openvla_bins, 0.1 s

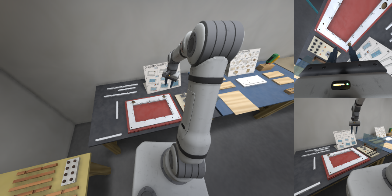R 169 -104 772, 0 63 77, -83 -43 36, 36. Base. Camera 832, 0 -63 -78

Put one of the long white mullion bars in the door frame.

128 128 128 128 128 128 84 145 127 136
